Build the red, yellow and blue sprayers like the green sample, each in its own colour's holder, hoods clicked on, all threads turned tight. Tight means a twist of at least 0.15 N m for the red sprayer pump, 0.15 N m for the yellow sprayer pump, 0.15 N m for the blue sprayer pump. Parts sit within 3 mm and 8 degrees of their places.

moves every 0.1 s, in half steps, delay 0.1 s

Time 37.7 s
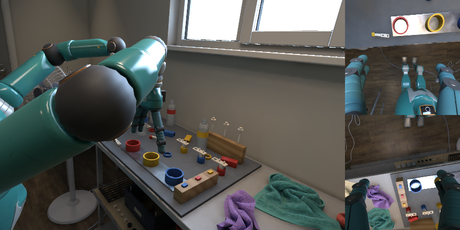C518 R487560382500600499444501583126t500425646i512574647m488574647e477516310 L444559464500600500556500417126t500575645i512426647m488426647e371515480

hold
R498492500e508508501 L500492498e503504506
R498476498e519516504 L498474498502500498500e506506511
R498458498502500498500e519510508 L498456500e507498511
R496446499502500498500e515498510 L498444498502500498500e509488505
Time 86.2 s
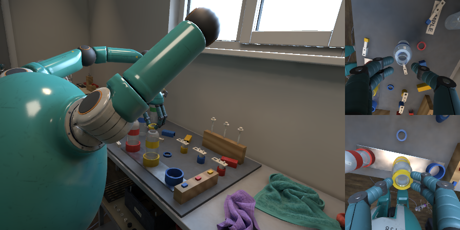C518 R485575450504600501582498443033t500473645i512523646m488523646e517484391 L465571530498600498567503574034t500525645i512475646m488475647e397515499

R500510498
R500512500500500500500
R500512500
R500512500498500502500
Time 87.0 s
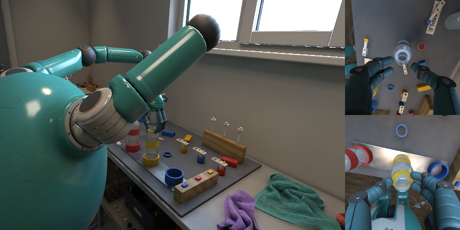C518 R485579450501600499582498443033t500473645i512523646m488523646e518487393 L465571530498600498567503574034t500525645i512475646m488475647e397515499

Rt500507499i500495499m500495499 L500506500t500499500i500501500m500501500
Rt500499500i500499500m500499500 L500512502t500495499i500504499m500504499
Rt500498500i500501500m500501500 L498524502t500499500i500501500m500501500
R500498500t500498500i500503500m500503500 L498532502t500495499i500505499m500505499
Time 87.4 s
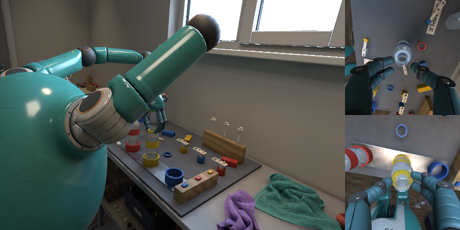C518 R485579450501600499582498443035t500472646i512524646m488524646e518487393 L465573530498600498567503574029t500523645i512477646m488477646e397515500

R500488500t500497500i500504500m500504500 L498536502t500499500i500501500m500501500
R500476500t500494500i500509500m500509500e493486491 L500532500t500494499i500504499m500505499
R498462500t500495500 L502522498t500503501i500498501m500498501
R498456500t500497500 L500512498t500499501i500502501m500503501
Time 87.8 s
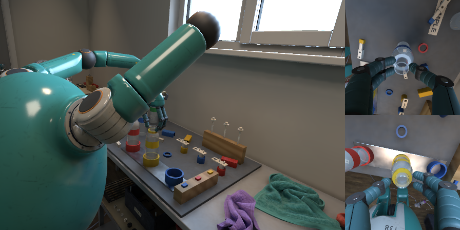C518 R485576450501600499582498443045t500467645i512530647m488530646e517486392 L464580530498600498567503574024t500520644i512480646m488480646e397518501

R500464500 Lt500503501i500503501m500499501
R502476500 L500502502
R500488500 Li500505500
Li500505500
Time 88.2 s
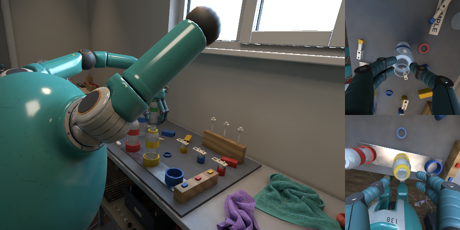C518 R485569450501600499582498443050t500466645i512533647m488533646e517483389 L464581530498600498567503574025t500522645i512482647m488479647e397519501

Li500505500
Li500505500
Lt500498499i500501499m500502499
Lt500494499i500503499m500505499
